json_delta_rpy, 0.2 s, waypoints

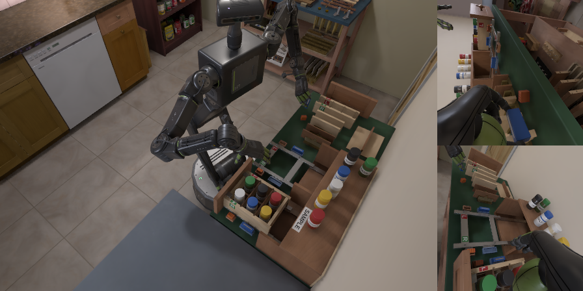R 407 -257 265, 0 0 -100, 48 88 0, 96, tips 15 -12 123, 21 106 124, 4 106 125, -13 107 122, -28 104 102. L 254 362 72, 66 25 -71, -36 93 -1, 33, tips 15 -13 124, 14 -77 125, 6 -44 68, -10 -40 60, -21 -40 55. Base. Camera 823 -783 1213, -46 40 -79, 66 75 -1

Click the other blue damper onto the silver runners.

{"right": {"position": {"x": -0.3, "y": -0.3, "z": 0.0}, "rotation": {"roll": 0.0, "pitch": -0.1, "yaw": 0.0}}, "left": {"position": {"x": 6.8, "y": -42.0, "z": 14.0}, "rotation": {"roll": -0.1, "pitch": 0.0, "yaw": -8.0}, "grip": 0.19, "thumb": {"thumb_x": 1.1, "thumb_y": -26.8, "thumb_z": -5.0}, "index": {"index_x": 3.3, "index_y": 26.6, "index_z": -6.0}, "middle": {"middle_x": 0.0, "middle_y": 0.0, "middle_z": -2.6}, "ring": {"ring_x": -0.1, "ring_y": -0.6, "ring_z": -2.3}, "little": {"little_x": 0.2, "little_y": -0.1, "little_z": -1.0}}}
